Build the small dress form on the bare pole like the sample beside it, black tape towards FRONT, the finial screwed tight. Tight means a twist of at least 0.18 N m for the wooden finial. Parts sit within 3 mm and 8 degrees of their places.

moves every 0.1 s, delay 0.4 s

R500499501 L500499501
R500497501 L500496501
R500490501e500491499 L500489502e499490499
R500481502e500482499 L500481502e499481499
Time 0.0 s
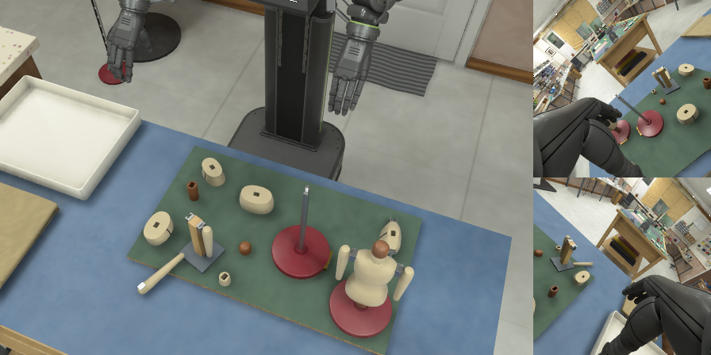C554 R432705476500600500464500407080t513490603i518589604m503590605r489590602l476588586e400659563 L541699450500600500536500593081t513510603i518411604m503410605r489410602l476412586e611653516

R500474502e500475499 L500474502e499474499
R500474502e500474499 L500474502e499473499
R500478501e500478499 L500478501e499477499
R500487501e500487499
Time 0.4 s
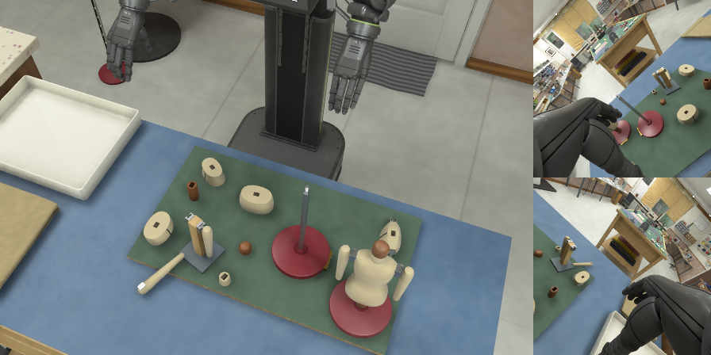C554 R432702476500600500464500407080t513490603i518589604m503590605r489590602l476588586e400657563 L541696450500600500536500593081t513510603i518411604m503410605r489410602l476412586e611650516

L500495501
hold
hold
hold
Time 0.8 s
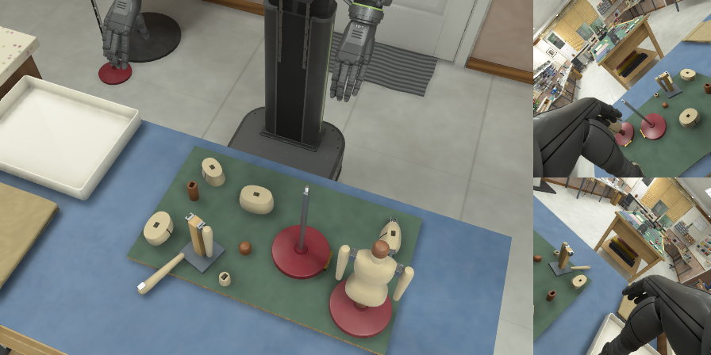C554 R432694476500600500464500407080t513490603i518589604m503590605r489590602l476588586e400649563 L541688450500600500536500593081t513510603i518411604m503410605r489410602l476412586e611642516

hold
B506505504
B515513510
B525523517
B534531523
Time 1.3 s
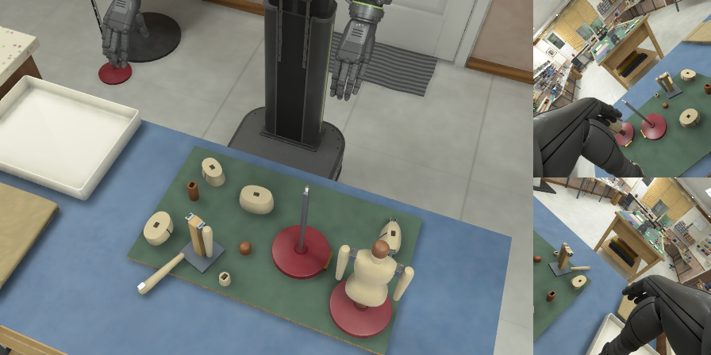C554 R432694476500600500464500407080t513490603i518589604m503590605r489590602l476588586e400649563 L541688450500600500536500593081t513510603i518411604m503410605r489410602l476412586e611642516

B540537527
B544540529
B544540530
B542538529
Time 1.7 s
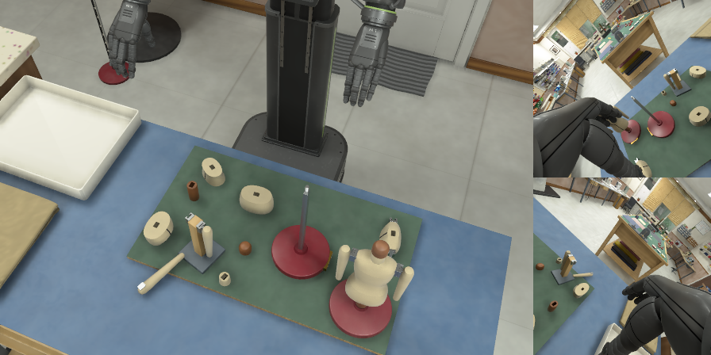C554 R441694460500600500468500405080t513490603i518589604m503590605r489590602l476588586e406649544 L551687439500600500532500595081t513510603i518411604m503410605r489410602l476412586e619642508

B537534525
B530527520
B521519514
B511510508
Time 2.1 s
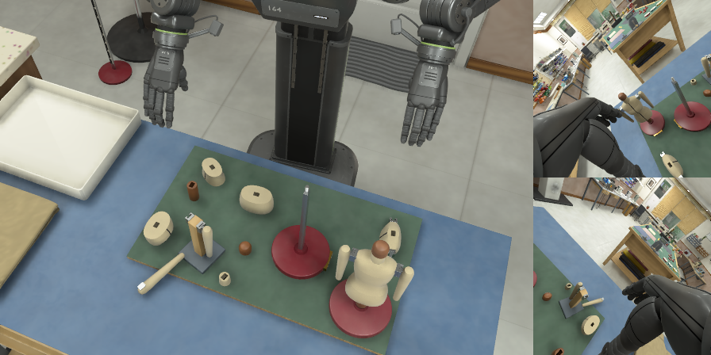C554 R461694432500600500476500403080t513490603i518589604m503590605r489590602l476588586e417649519 L573688420500600500524500597081t513510603i518411604m503410605r489410602l476412586e631642497

hold
hold
hold
hold
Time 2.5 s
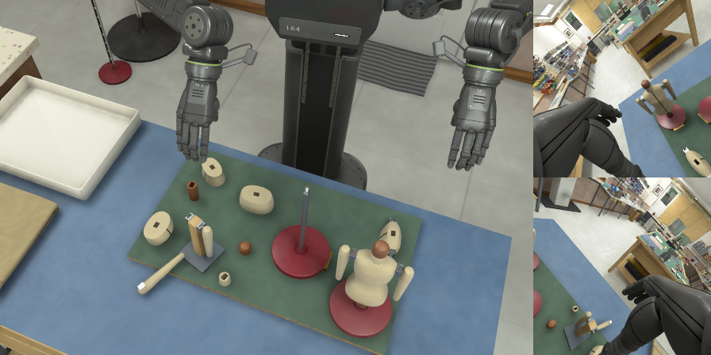C554 R477694414500600500481500402080t513490603i518589604m503590605r489590602l476588586e428649496 L588689408499600500519500598081t513510603i518411604m503410605r489410602l476412586e644642488

hold
hold
hold
hold
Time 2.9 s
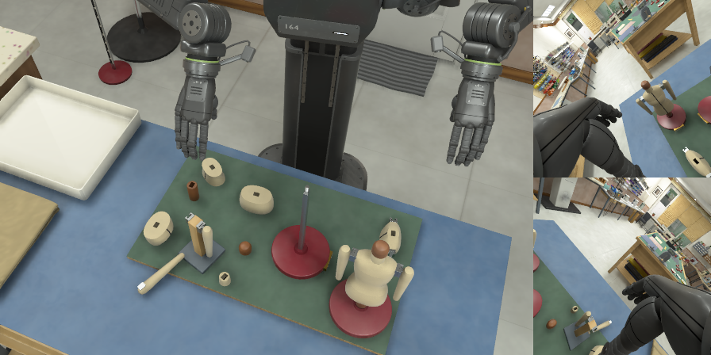C554 R476694415500600500481500402080t513490603i518589604m503590605r489590602l476588586e429649494 L587688410500600500519500598081t513510603i518411604m503410605r489410602l476412586e645642487

hold
hold
hold
hold
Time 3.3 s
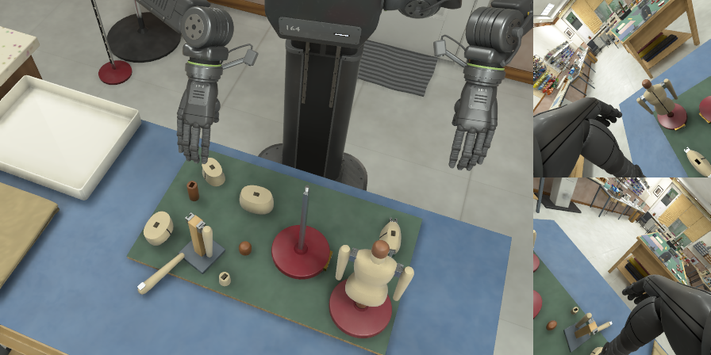C554 R476694414500600500481500402080t513490603i518589604m503590605r489590602l476588586e429649494 L588688409500600500519500598081t513510603i518411604m503410605r489410602l476412586e645642487

hold
Rr500498500
Ri501500500m501500500r500479500l501492504
Ri502500500r501454487l503466504
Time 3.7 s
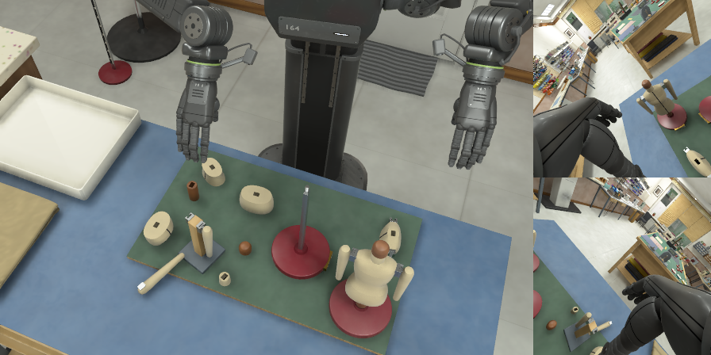C554 R476694414500600500481500402080t513490603i518589604m503590605r489590602l476588586e429649494 L588688409500600500519500598081t513510603i518411604m503410605r489410602l476412586e645642487

Rm502500500r502451465l506448486
Rr502469455l505458464
Rr501491470l502480464
Rr500499487l500498478
Rr500500496l500500494
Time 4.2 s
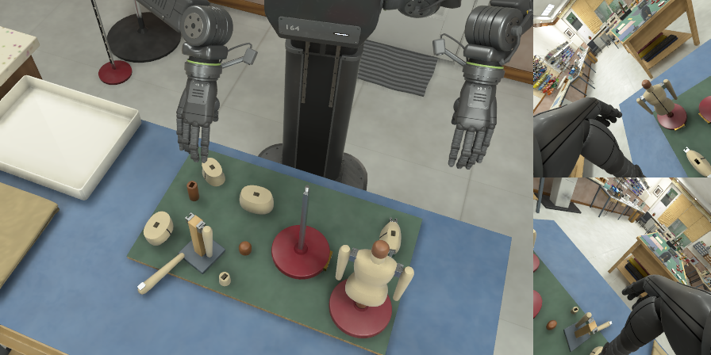C554 R476694415500600500481500402080t513490603i519589604m504590605r490553596l478564592e429649494 L588688409500600500519500598081t513510603i518411604m503410605r489410602l476412586e645642487

R499502502500499499500t500503501i500494501m500497500l501501497
R495510506499497496500t500509501i500488501m500491500
R489522511499495493500t500511501i500486501m500488500
R481539518498494491500t500512500i500496500m500488500l500500499
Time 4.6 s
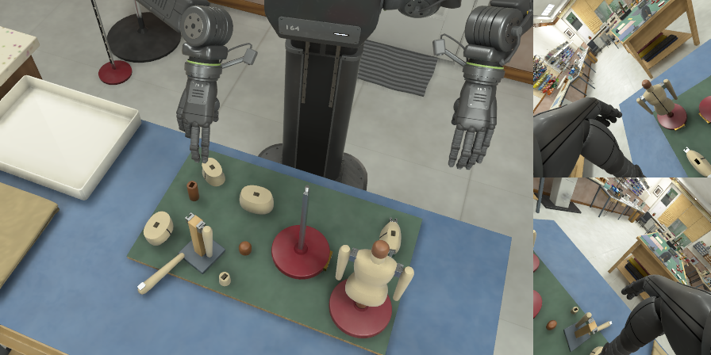C554 R476694415500600500481500402080t513489603i520589604m505590605r491534558l482532553e429649494 L588688409500600500519500598081t513510603i518411604m503410605r489410602l476412586e645642487

R475553523499493490500t500504500i500496500m500495500
R472562527499493490500t500504500m500496500
R471565528499493490500t500509500i500495500m500496500r500500499l500500499e471541537
R472566529499493491500t500503500i500499500m500498500r500499500l501500500
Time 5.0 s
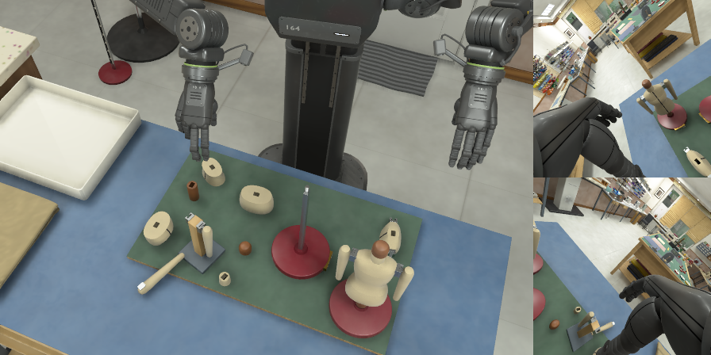C554 R474699416505600499485500401065t513499605i520576606m505579605r492534556l482533551e423654498 L588688409500600500519500598081t513510603i518411604m503410605r489410602l476412586e645642487

R472566529500493491500t500508500i500496500m500495500r500500499
R472566529500493491500t500497500i500501500m500501500r500500501l500500501
R473566528500493490500m500501500
R476566526500493490500
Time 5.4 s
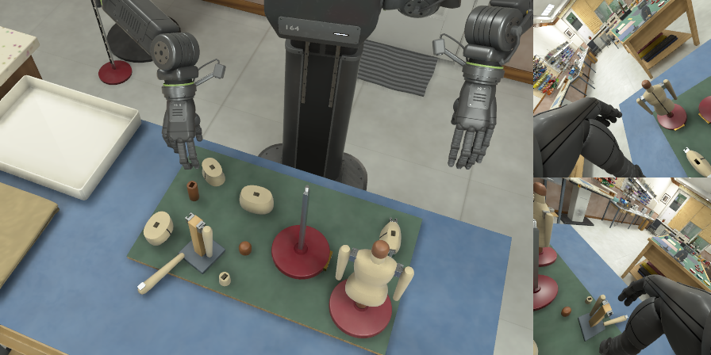C554 R466717424516599499492500400055t513506605i520573606m505574605r492534555l482533550e414666507 L588688409500600500519500598081t513510603i518411604m503410605r489410602l476412586e645642487

R481563523500493490500e497526514 Le499499499
R490552516500494492500e499520505
R498538510500496495500e501515496
R503521504e501508495
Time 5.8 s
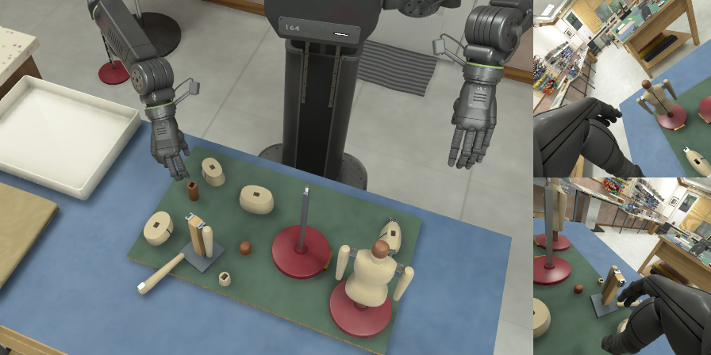C554 R457741433527596500501500400052t513507605i520572606m505573605r492534556l482533550e408679520 L588688409500600500519500598081t513510603i518411604m503410605r489410602l476412586e645642487

R503509502
R501502501500500500500
hold
hold
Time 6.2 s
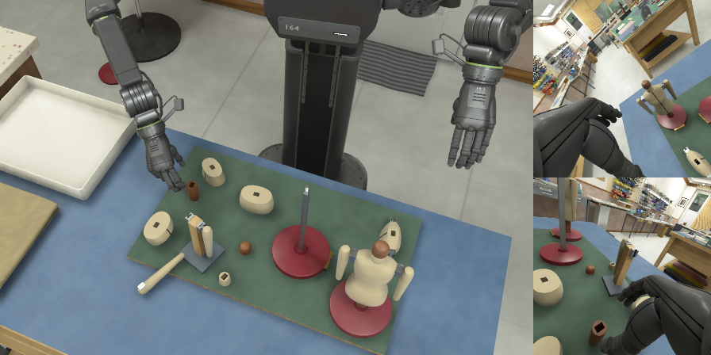C554 R452760440536593503509500400055t513505605i520573606m505573605r492534556l482533551e408686523 L588688409500600500519500598081t513510603i518411604m503410605r489410602l476412586e645642487

hold
hold
hold
R501498501
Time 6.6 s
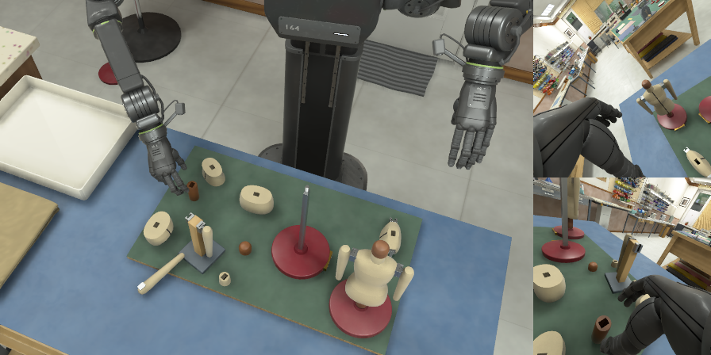C554 R453762440537593503509500400055t513505605i520573606m505573605r492534556l482533551e408687522 L588688409500600500519500598081t513510603i518411604m503410605r489410602l476412586e645642487

hold
R501498501
hold
R501499501
hold
Rm500499500
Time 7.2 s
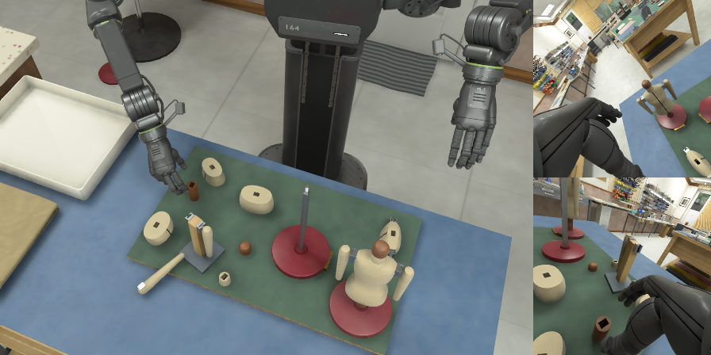C554 R453762440537593503509500400055t513505605i520573606m505573605r492534556l482533551e408687522 L588688409500600500519500598081t513510603i518411604m503410605r489410602l476412586e645642487

R503506502t500505500i500496500m500495500
R507516503t500504500
R509523503t500504500i500496500m500495500
R510525502t500504500i500496500m500495500
R508520502t500504500i500496500m500495500
R506511502t500504500i500495500m500495500
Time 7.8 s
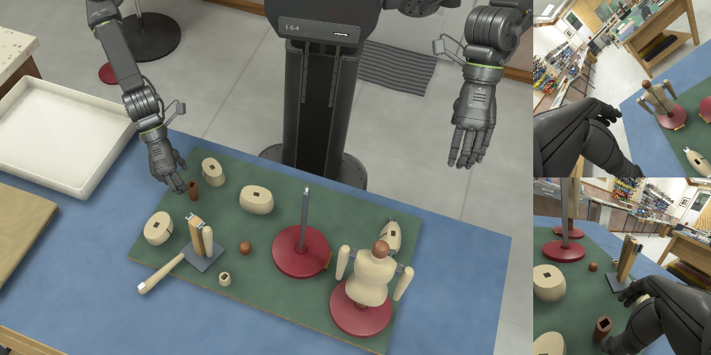C554 R454763440537593503509500400050t513508605i520571606m505570605r492534556l482533551e408687522 L588688409500600500519500598081t513510603i518411604m503410605r489410602l476412586e645642487

Rt500504500i500495500m500495500
R501500501t500504500i500494500m500495500
Rt500504500i500494500m500495500
Rt500504500i500494500m500495500
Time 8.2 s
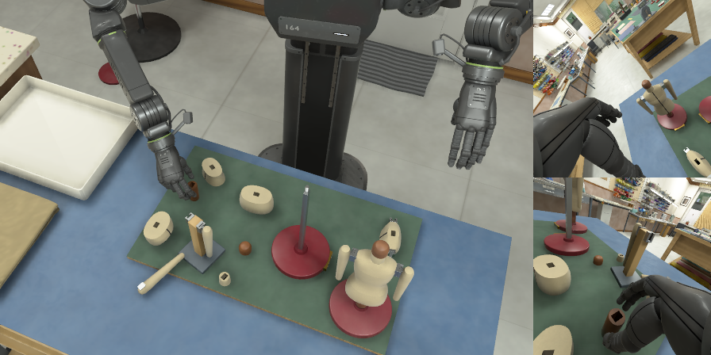C554 R457771441537593503509500400039t513513605i520565606m505563605r492534556l482533551e409691518 L588688409500600500519500598081t513510603i518411604m503410605r489410602l476412586e645642487

Rt500505500i500494500m500495500
Rt500505500i500494500m500495500
Rt500505500i500494500m500495500
Rt499500500i500493500m500500499
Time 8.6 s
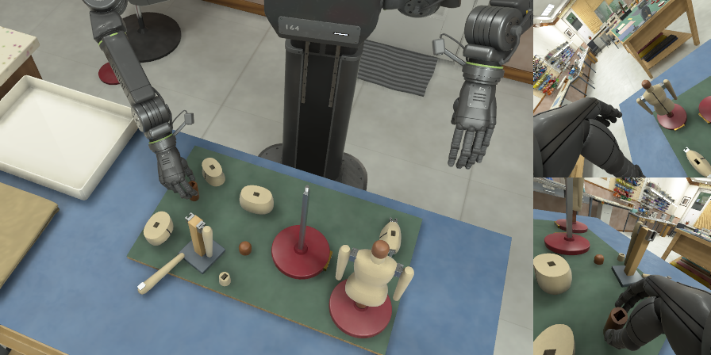C554 R457772441537593503509500400029t513517605i520559606m505558605r492534556l482533551e409691518 L588688409500600500519500598081t513510603i518411604m503410605r489410602l476412586e645642487

Rt500507498i500497498m500497498r500500499l500500499
Rt501515496i499495497m500494497r500500497l500500498
Rt502522494i499493497m499492497l501500498
Rt502520494i498491497m499491497r500500497l501500498
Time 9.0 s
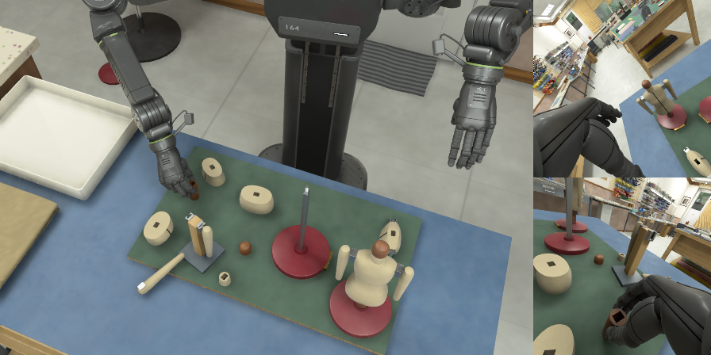C554 R457772441537593503509500400021t513519605i520552606m505554606r492534556l482533551e409691518 L588688409500600500519500598081t513510603i518411604m503410605r489410602l476412586e645642487

R501492501l501500498
R502481500t502518495r500500498
R507464497500499500500i499490497r500500498l500500498
R515449492
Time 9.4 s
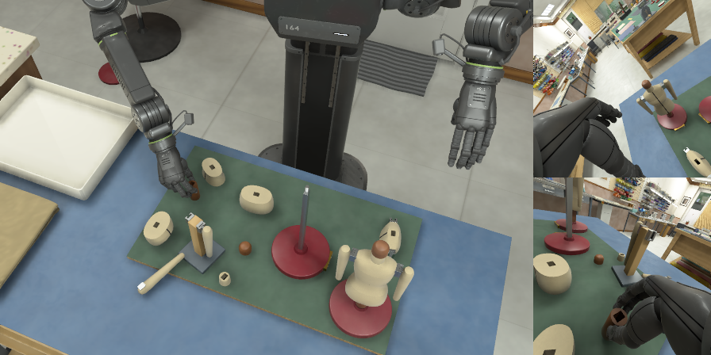C554 R457772441537593503509500400019t513522604i520553605m505553605r492534553l482533548e409691518 L588688409500600500519500598081t513510603i518411604m503410605r489410602l476412586e645642487

R525440487r500500498l500500498e500482493
R532438483501499501500e503478485
R536438479501498501500t501518494r500501498l500501498
R539440478
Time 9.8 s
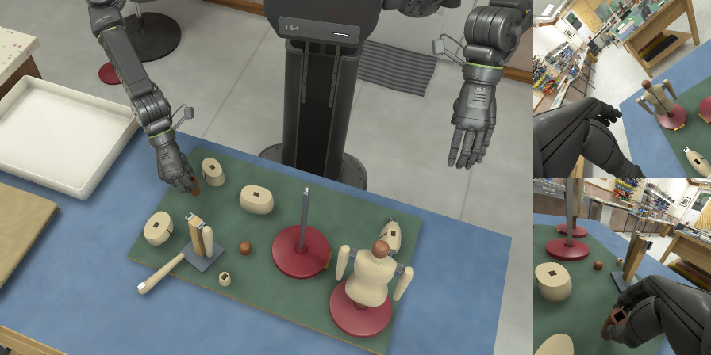C554 R459761439537593503510500400018t514521605i520553605m505553605r492534551l482533546e408688520 L588688409500600500519500598081t513510603i518411604m503410605r489410602l476412586e645642487

R541441477500498500500
R543443477
R545444475500499500500m500491496r500501499l500501499
R547447474500499501500e526471457
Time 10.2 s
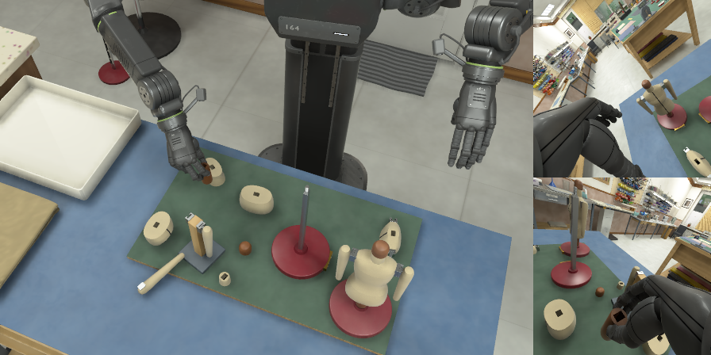C554 R469743433536593505511501401018t513522604i520553605m505553605r492534549l482534544e409682516 L588688409500600500519500598081t513510603i518411604m503410605r489410602l476412586e645642487

R549450472e531470456
R551453471500498501500e536469457
R553457470
R555461469499498500500
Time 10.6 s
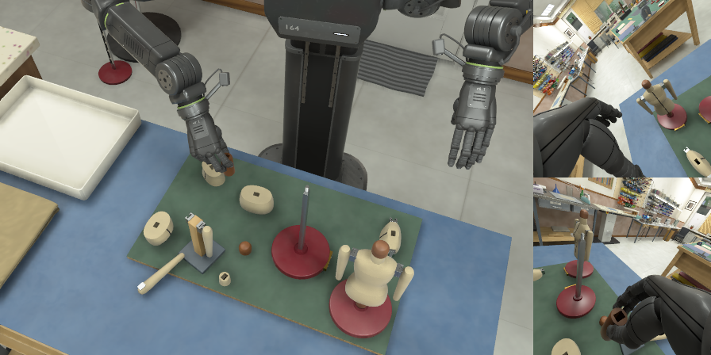C554 R484723425535593506513501401018t513522604i520553605m505553605r492535548l482535543e414674503 L588688409500600500519500598081t513510603i518411604m503410605r489410602l476412586e645642487

R556467469
R556474469499498500500
R547487474
R532502482499499501500
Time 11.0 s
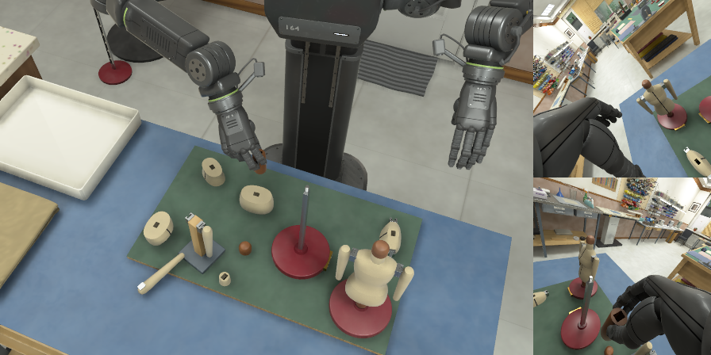C554 R502707414534594507515502401018t513521604i520552605m505553605r492535547l482535543e426664488 L588688409500600500519500598081t513510603i518411604m503410605r489410602l476412586e645642487

R517509491
R505507497499500500500
R500503500
hold
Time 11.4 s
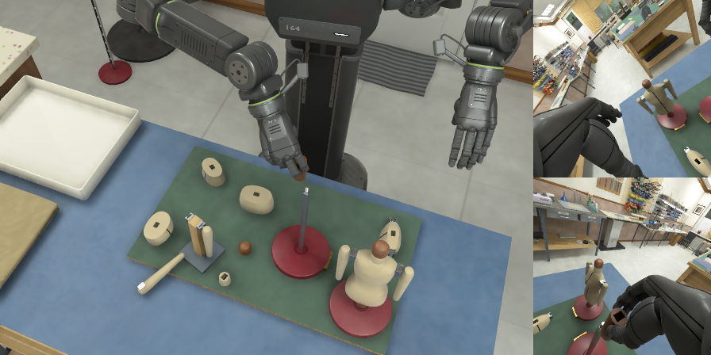C554 R521699403533594508517502401018t513521604i520552605m505553605r492535547l482535543e445659473 L588688409500600500519500598081t513510603i518411604m503410605r489410602l476412586e645642487

hold
hold
hold
hold
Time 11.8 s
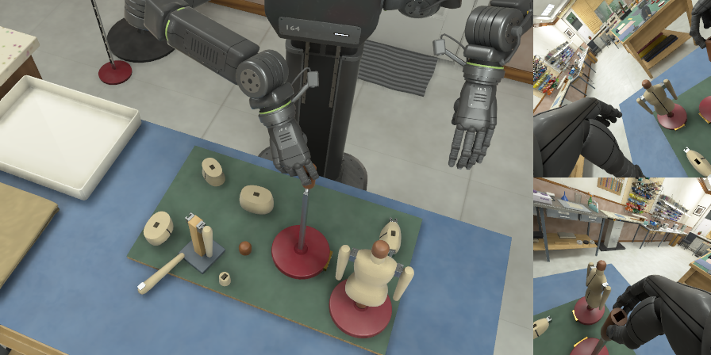C554 R523701402533594507517502401018t513521604i520552605m505553605r492535547l482535543e447660472 L588688409500600500519500598081t513510603i518411604m503410605r489410602l476412586e645642487

R497500502
hold
hold
hold
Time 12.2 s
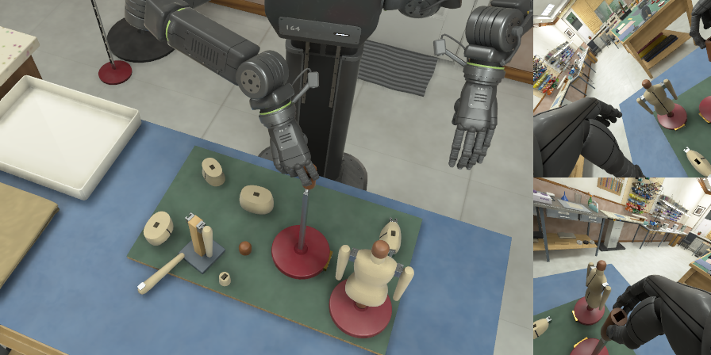C554 R523702401533594507517502401018t513521604i520552605m505553605r492535547l482535543e447660472 L588688409500600500519500598081t513510603i518411604m503410605r489410602l476412586e645642487

R499499502
R499500502499499501500t500518495r499501499
R500502503497497502500
R500504503497496502500
R500505503
R499505502498499501500e501499500
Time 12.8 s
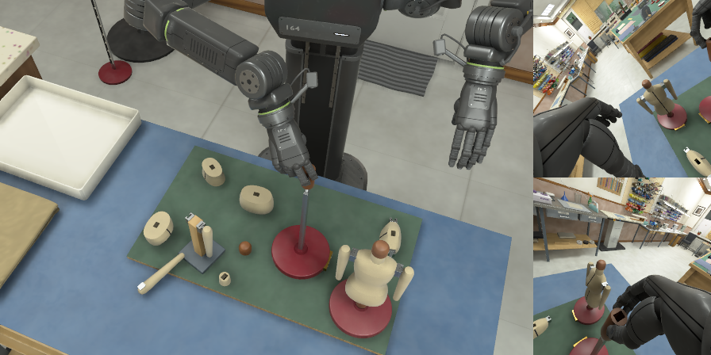C554 R523702402533594507517502401018t513521604i520552605m505553605r492535547l482535543e447660472 L588688409500600500519500598081t513510603i518411604m503410605r489410602l476412586e645642487

R499506502
R499506502
R499506502
R499506501
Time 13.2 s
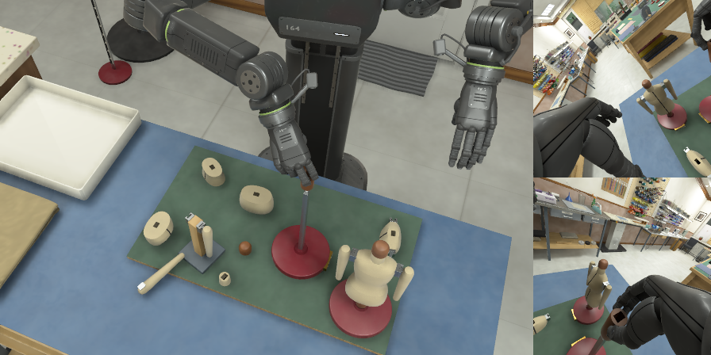C554 R523703402531595506521499402019t512521604i520552605m505553605r491536547l482535543e446660472 L588688409500600500519500598081t513510603i518411604m503410605r489410602l476412586e645642487

R499507501
R499507501
R500506502
R499499501
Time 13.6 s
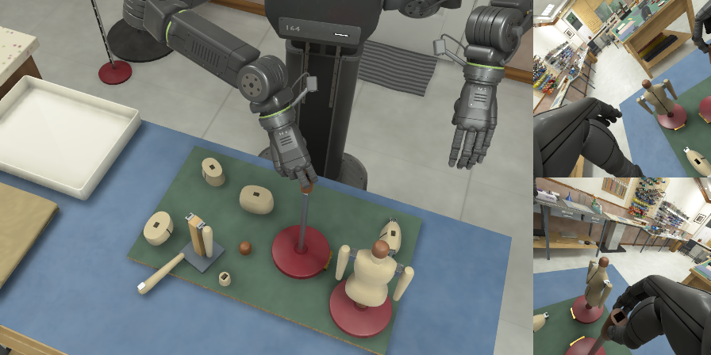C554 R523705402530595505521498402019t512521604i520552605m505553605r491536547l482535543e446660472 L588688409500600500519500598081t513510603i518411604m503410605r489410602l476412586e645642487

R500497501
hold
Rt502519495i498491497m500491496
hold
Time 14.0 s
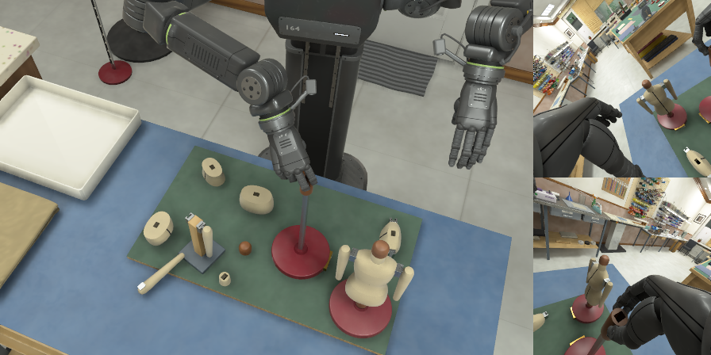C554 R523708402530595505521498402018t512521604i520552605m505553605r491536547l482535543e446661472 L588688409500600500519500598081t513510603i518411604m503410605r489410602l476412586e645642487

hold
R499494501
R499490501
R499486501500499500500
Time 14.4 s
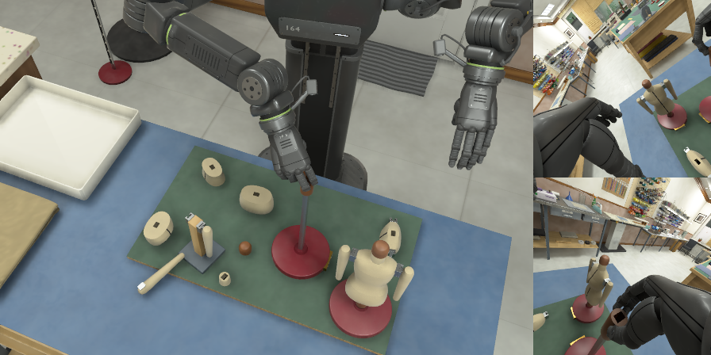C554 R523707402530595505521498402019t513521604i520552605m505553605r491536547l482535543e446661472 L588688409500600500519500598081t513510603i518411604m503410605r489410602l476412586e645642487

R499487502
R499490502
hold
hold
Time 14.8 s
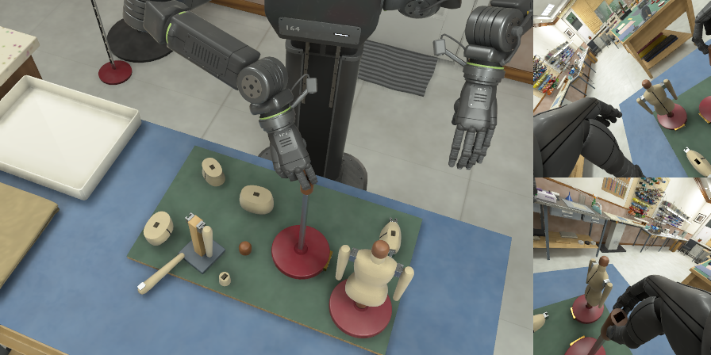C554 R523705402530595505521498402019t513521605i520552605m505553605r491536547l482535543e446660472 L588688409500600500519500598081t513510603i518411604m503410605r489410602l476412586e645642487

hold
hold
R500501501501501500500
R500503500502502501500
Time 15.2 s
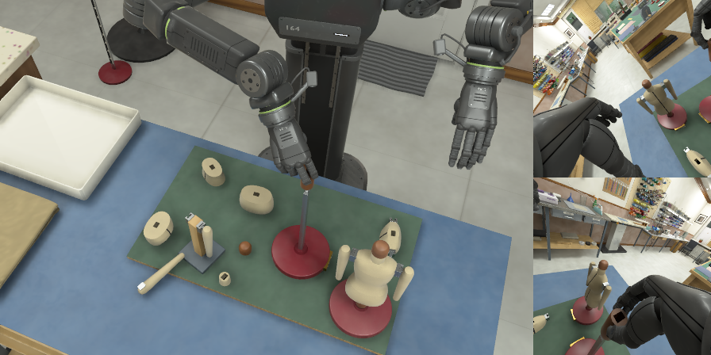C554 R523702402530595505521498402019t513521605i520552605m505553605r491536547l482535543e446659472 L588688409500600500519500598081t513510603i518411604m503410605r489410602l476412586e645642487

R501505500502502502500
R500506501
R500506502
R499506502
R499506501
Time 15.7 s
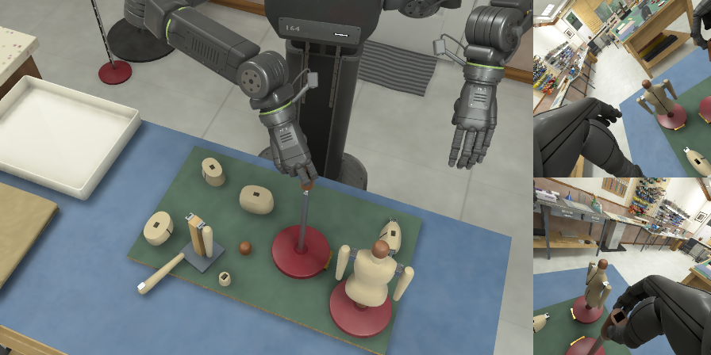C554 R523703402529595506520500402019t513521605i520552605m505553605r491536547l482535543e447659472 L588688409500600500519500598081t513510603i518411604m503410605r489410602l476412586e645642487

R499507501
R499507501
R499507502
R499506502
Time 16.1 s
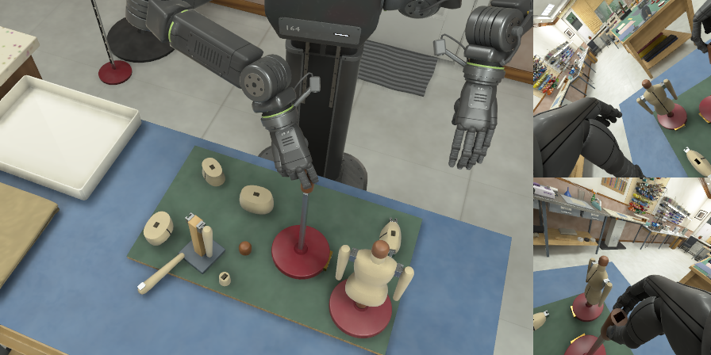C554 R523705402528596507519501402019t513521605i520552605m505553605r491536547l482535543e448660471 L588688409500600500519500598081t513510603i518411604m503410605r489410602l476412586e645642487

R499504502
hold
hold
Rt503519494
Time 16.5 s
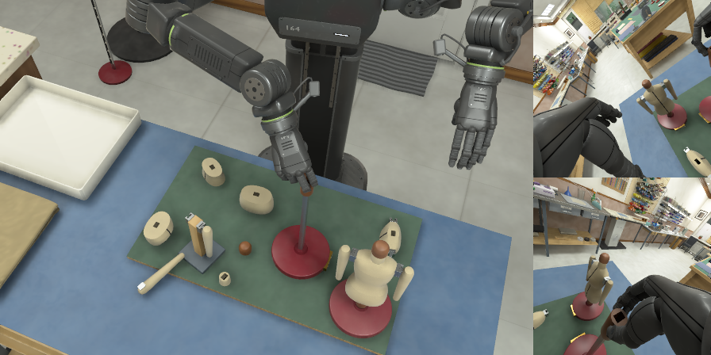C554 R523708402528596507520501402019t513521605i520552605m505553605r491536547l482535543e448661471 L588688409500600500519500598081t513510603i518411604m503410605r489410602l476412586e645642487

hold
R499500501
R499507501
R500517502
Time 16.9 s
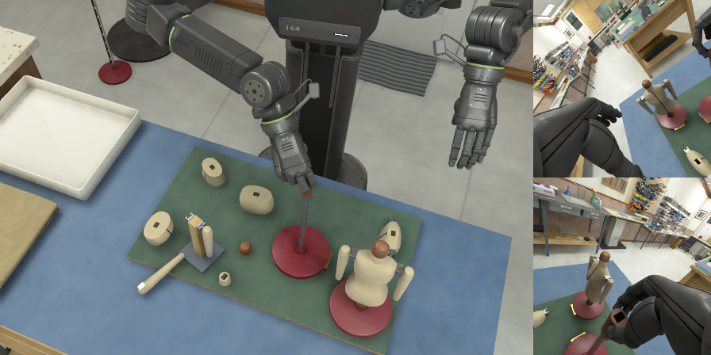C554 R523709402528596507520501402019t513521605i520552605m505553605r491536547l482535543e448661471 L588688409500600500519500598081t513510603i518411604m503410605r489410602l476412586e645642487

R500531502
R499543502
R499552502e502522493
R499555502
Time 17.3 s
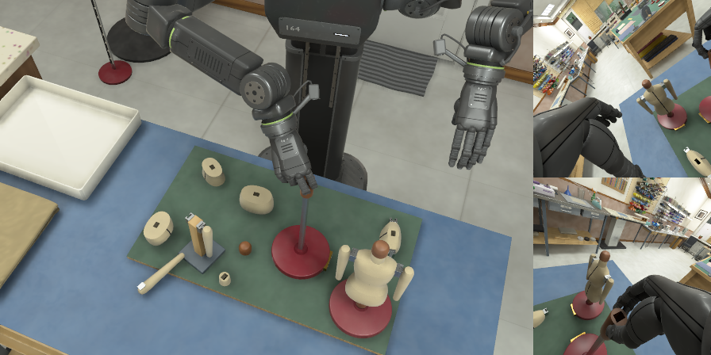C554 R523711402528596506519501402018t514521604i520552605m505553605r491536547l482535543e448663470 L588688409500600500519500598081t513510603i518411604m503410605r489410602l476412586e645642487

R500556502t501518495
R500556502
R499556502
R499555502
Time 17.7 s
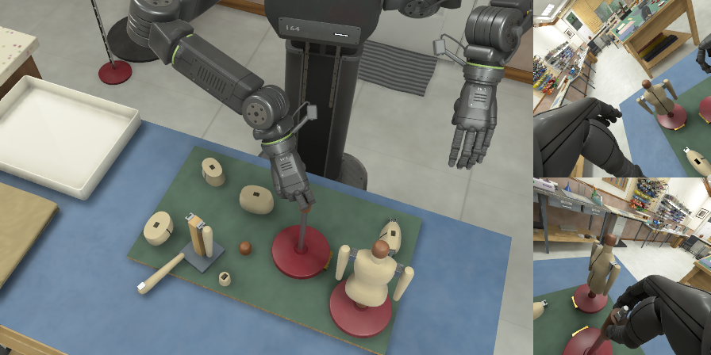C554 R523728402528596507520501402019t514521604i520552605m505553605r491536547l482535543e448670468 L588688409500600500519500598081t513510603i518411604m503410605r489410602l476412586e645642487

R499553502
R500550502
R499541502
R500529502
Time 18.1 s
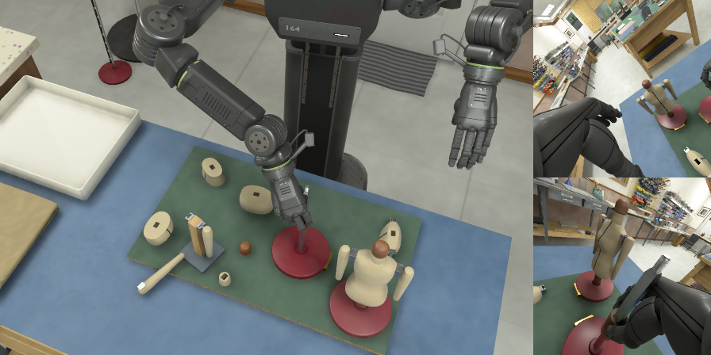C554 R523747402528596507520501402019t514521605i520552605m505553605r491536547l482535543e449680466 L588688409500600500519500598081t513510603i518411604m503410605r489410602l476412586e645642487

R499516502
hold
R499501501
hold
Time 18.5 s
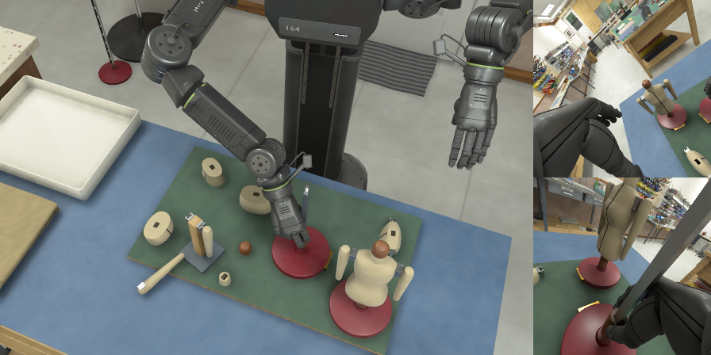C554 R523763402528596507520501402019t514521605i520552605m505553605r491536547l482535543e452690465 L588688409500600500519500598081t513510603i518411604m503410605r489410602l476412586e645642487

hold
Rt500517495m500492497
R499500501500499500500t500508499i499496499m500496499
Rt500499500i500501500m500501500
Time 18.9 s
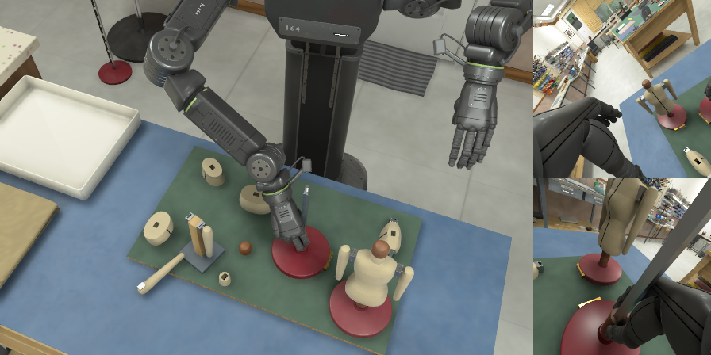C554 R523764402528596506520501402019t514521605i520552605m505552605r491536547l482535543e452692465 L588688409500600500519500598081t513510603i518411604m503410605r489410602l476412586e645642487

R499499501
R497492501501501500500t500499500i500502500m500502500
R493483502t500498500i500502500m500502500
R482477510503503499500t500496500i500504500m500504500e483481507
R471477520506504498500t500492499i500512499m500510500r500499504l500499503e472478513
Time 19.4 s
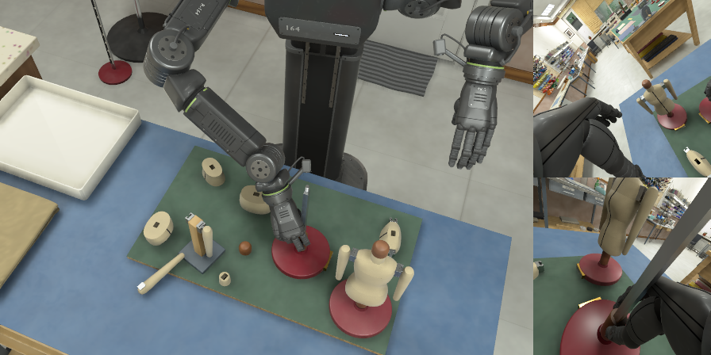C554 R523765402528596507521501402022t514519605i520553606m505554605r491536547l482535543e452691465 L588688409500600500519500598081t513510603i518411604m503410605r489410602l476412586e645642487

R460485533508504498500t499488499i500516499m500515500r500499503e463481523
R453494542509504498500t499485500i500518500m500517501r500498505l501498505e457486529
R449501548509505498500t499484500i500517500m500518500r500500503l500500503
R449505549509505498500t500484499i500513500m500518500r500500503
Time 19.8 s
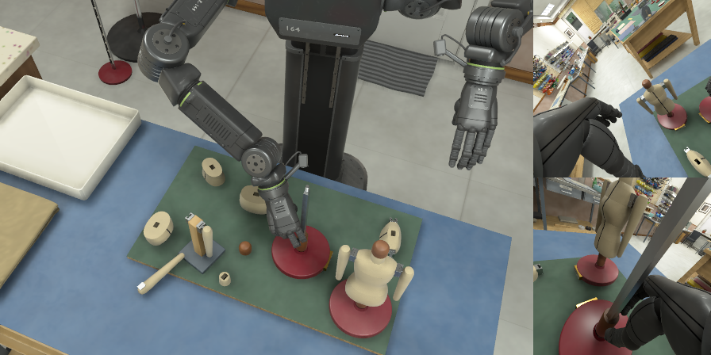C554 R518758404529595509517504402032t514515605i520560605m505559605r491536548l481535543e447686467 L588688409500600500519500598081t513510603i518411604m503410605r489410602l476412586e645642487

R453509549509505498500t500490499l500500501
R460514545509505498500i500504500r500500502
R476519534508504498500i500504500l501500501
R491521522l501500501
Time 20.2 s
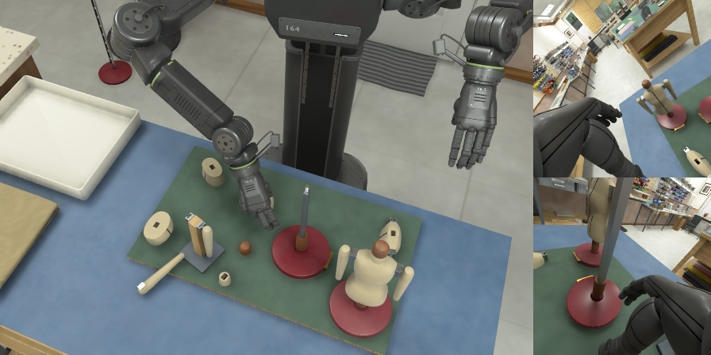C554 R501757419533593516512513402074t512495604i520582605m506582606r491535553l481534548e431683479 L588688409500600500519500598081t513510603i518411604m503410605r489410602l476412586e645642487

R500516511
Rr500499501
R501502502501500500500
Rl500499501
